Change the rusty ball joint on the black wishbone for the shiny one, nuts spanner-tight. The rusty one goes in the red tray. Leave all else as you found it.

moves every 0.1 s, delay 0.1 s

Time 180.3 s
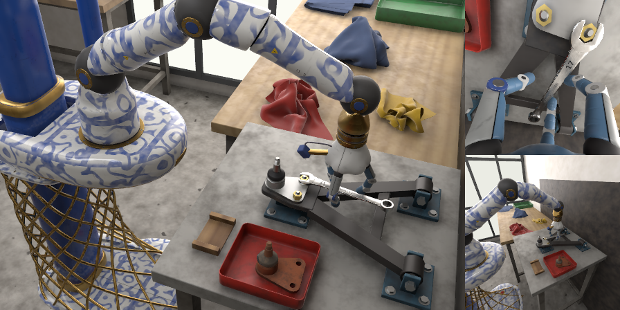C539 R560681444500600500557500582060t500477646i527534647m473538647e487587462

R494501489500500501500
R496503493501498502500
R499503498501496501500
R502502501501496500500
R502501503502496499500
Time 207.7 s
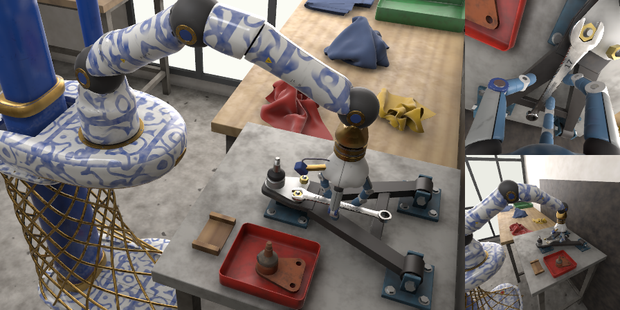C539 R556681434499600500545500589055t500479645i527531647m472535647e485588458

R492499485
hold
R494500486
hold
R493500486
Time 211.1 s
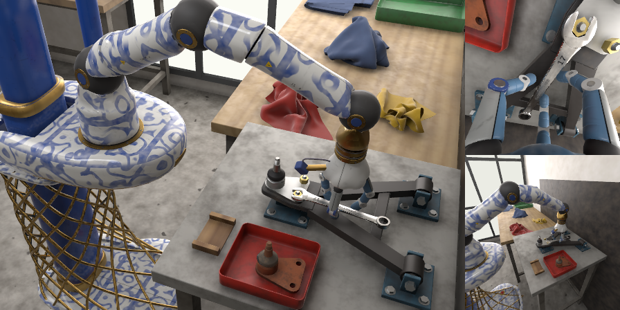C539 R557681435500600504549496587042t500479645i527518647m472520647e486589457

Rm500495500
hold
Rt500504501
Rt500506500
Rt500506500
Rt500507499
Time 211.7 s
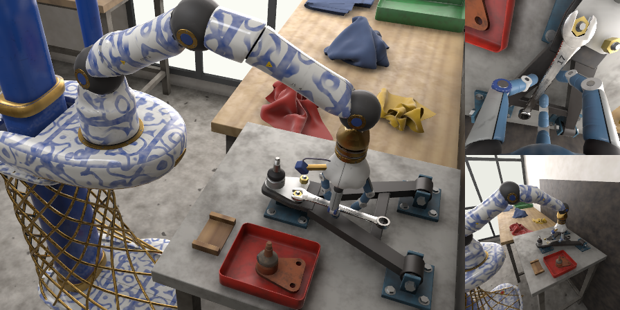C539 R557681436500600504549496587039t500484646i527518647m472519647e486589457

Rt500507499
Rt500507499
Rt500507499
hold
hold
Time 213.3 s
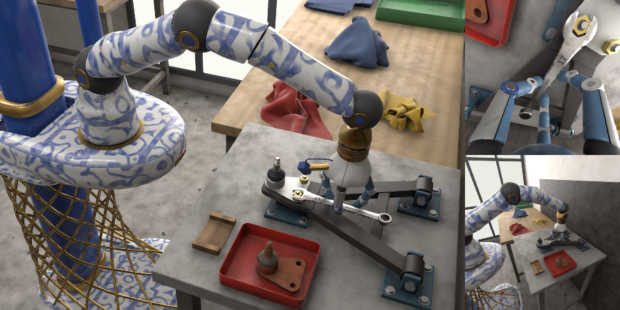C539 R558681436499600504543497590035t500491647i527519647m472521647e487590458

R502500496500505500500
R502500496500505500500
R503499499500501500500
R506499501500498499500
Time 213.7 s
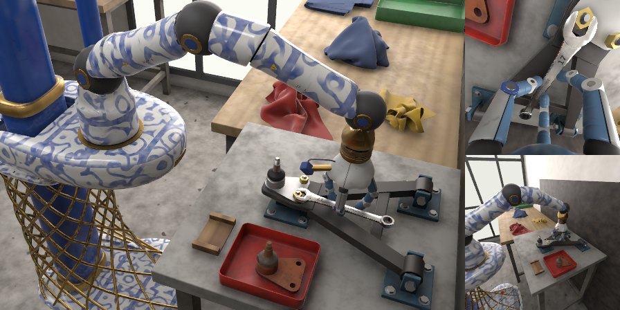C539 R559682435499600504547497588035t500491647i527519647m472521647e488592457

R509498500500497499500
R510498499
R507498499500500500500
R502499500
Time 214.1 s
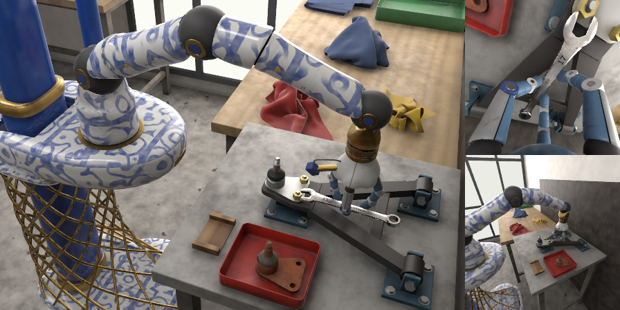C539 R563681435500600504544497589035t500491647i527519647m472520647e490595458

hold
hold
R501487500500508500500
R500475500500517501500
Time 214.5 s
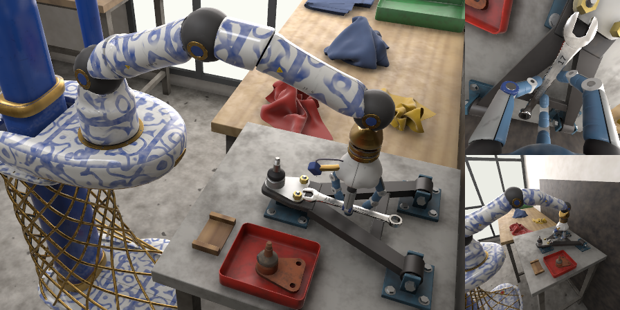C539 R563681435500600504545497589035t500491647i527519647m472520647e490595458

R498472500499528502500
R496478500499536502500
R490486499499539501500
R483492499500540501500
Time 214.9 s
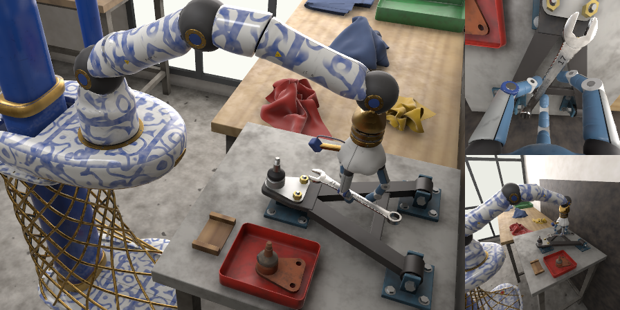C539 R563671435500600503575498566035t500491647i527519647m472520647e489590461

R479495499500541501500
R477498499500540502500
R476499499500540502500
R475499499499540502500
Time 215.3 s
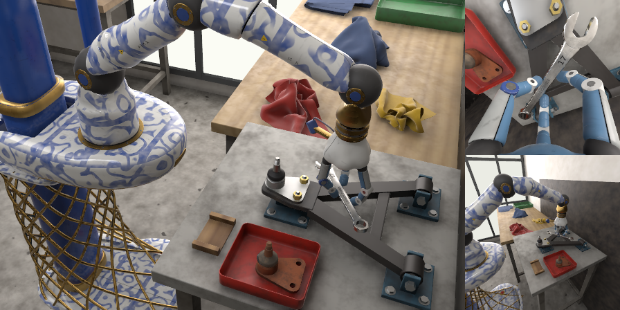C539 R555669435500600502599500512035t500491647i527519647m472520647e484582464

R476499499499540501500
R476499499500541501500
R476499499500541501500
R476499499499540501500
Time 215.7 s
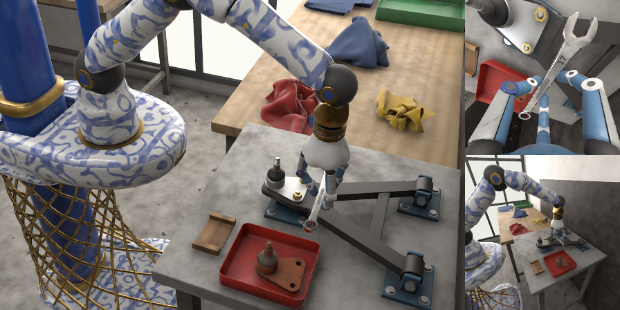C539 R544669434500600501589500454035t500491647i527519647m472520647e479574469

R476499499499540501500
R476499499500540501500
R476499499500540501500
R476499499499540501500
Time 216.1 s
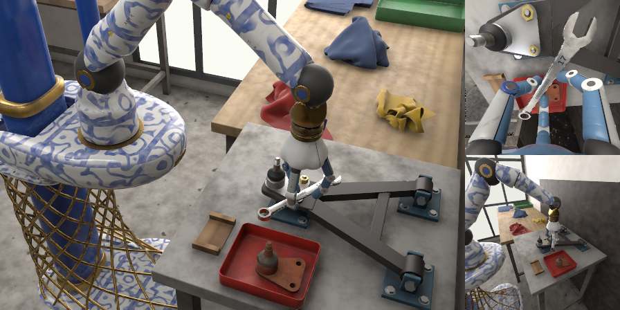C539 R534669434500600500547500412035t500491647i527519647m472520647e475569474

R476499499499541500500
R475499499499540500500
R476499499500540500500e489491507
R476499499500540500500e489492506
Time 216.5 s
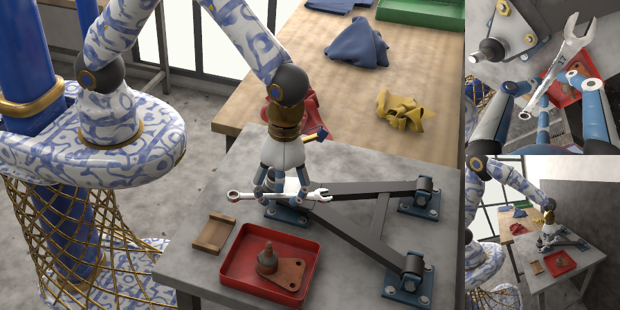C539 R524669434500600499489499401035t500491647i527519647m472520647e470565479

R476499498499541500500
R476499499499540500500
R476499499500540500500
R475499499500540500500
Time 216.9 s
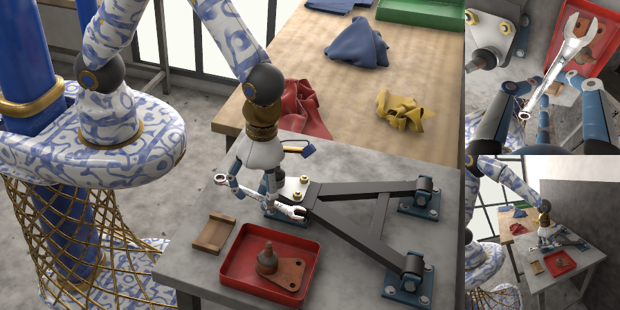C539 R513669433501600498435499424035t500491647i527519647m472520647e466561482

R476499499499540500500
R476499499499540500500
R476499499500541499500
R476500499500541499500
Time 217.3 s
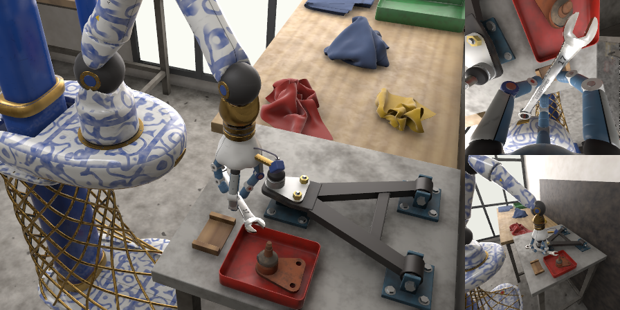C539 R503669433501600498403500474035t500491647i527519647m472520647e462558485

R479502499499540500500
R482507499499537500500
R486522499500525500500
R490536499500511500500
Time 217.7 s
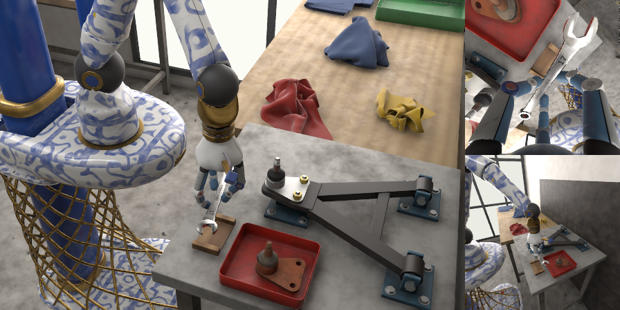C539 R494670432501600497405502532035t500491647i527519647m472520647e459557488

R495540499
R497536500
R499526500
R499517501
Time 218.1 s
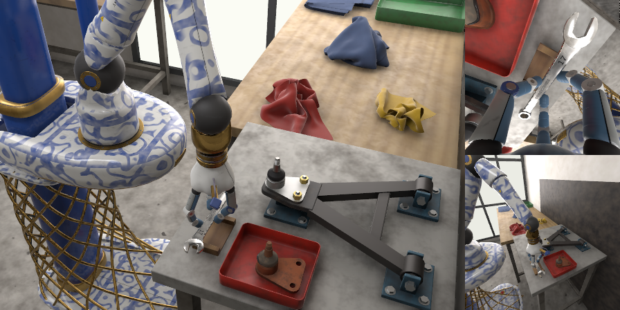C539 R491686432500600497409501541035t500491647i527519647m472520647e469563483

R499511501
R500508500
R500504500
R500501500
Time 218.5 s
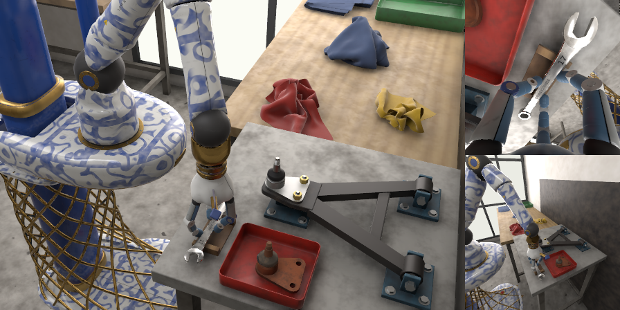C539 R491692432500600497409501541035t500491647i527519647m472520647e472565480

hold
hold
Rt500496499
hold
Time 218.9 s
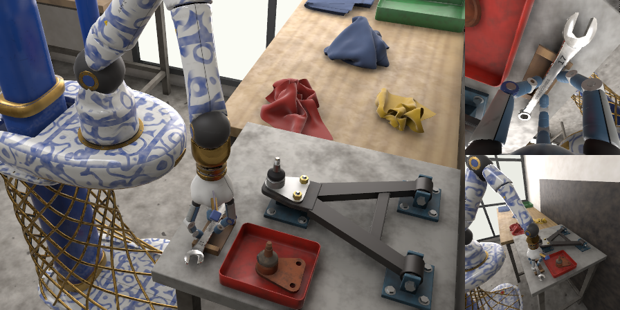C539 R491693432500600497409502541035t500491647i527519647m472520647e472565480

Rt500496499
Rt500496499
Rt500496499
Rt500496499
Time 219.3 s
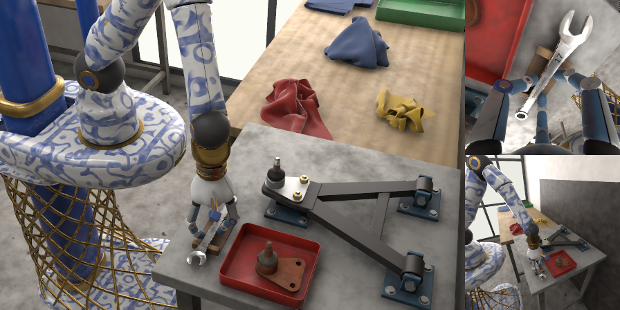C539 R491693432500600497409502541037t500482647i527514646m471515647e472565480

Rt500496499
Rt500494500
Rt500492501
Rt500491501
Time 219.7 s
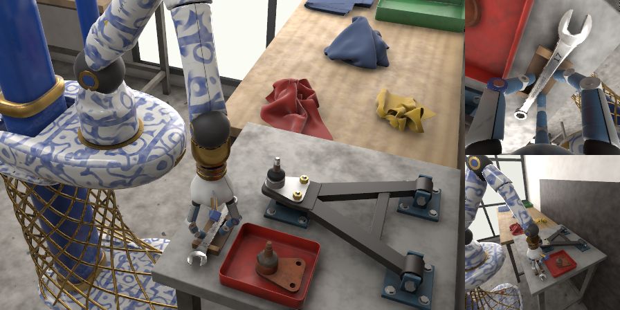C539 R491693432500600497409502541041t500476646i526514646m471514647e472565480

hold
hold
R500480501
R499459502
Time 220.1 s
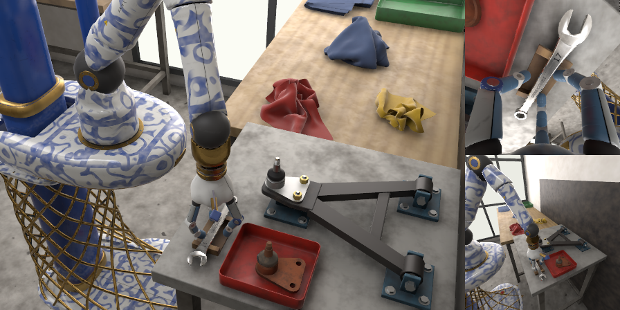C539 R491692432500600497409501541046t500469647i526513646m471514647e472565480

R493446507497500497500
R487443513494500494500t500499500
R480444520493500491500
R477449524493500490500e384483504
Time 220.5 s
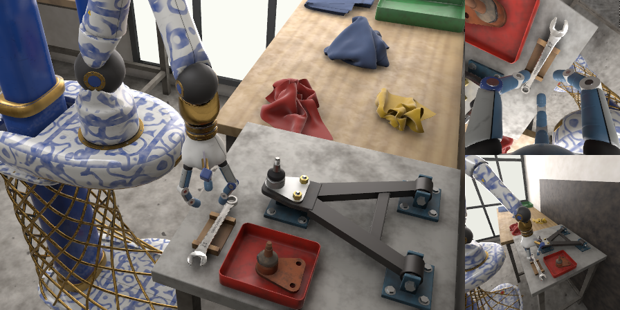C539 R488669436507599491409510541046t500468647i526513646m472514647e453554490

R479457521493500491500e402497509
R483462515493500493500e434505528
R488474512495500496500e463506528
R494487505
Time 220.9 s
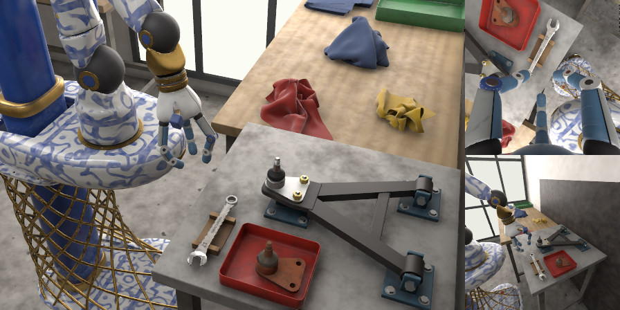C539 R480652444520596480412527539046t500468647i526513646m472514647e413551496

hold
R501500500
hold
hold
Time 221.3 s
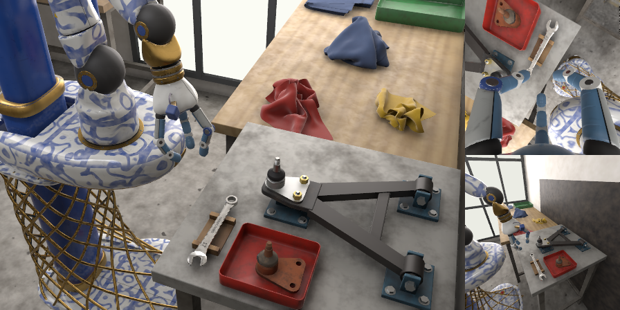C539 R479650445520596479412527538046t500468647i526513646m472514647e409552500

hold
hold
hold
hold
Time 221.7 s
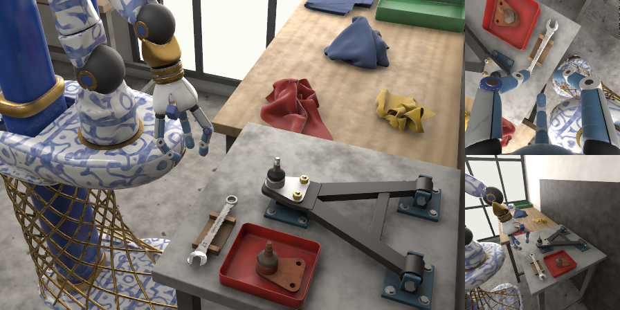C539 R479650445520596480412527538046t500468647i526513646m472514647e409552500

hold
hold
hold
hold
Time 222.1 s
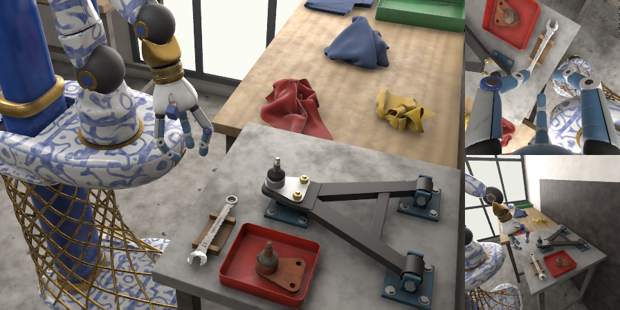C539 R479650445520596480412527539046t500468647i526513646m472514647e409552500

done
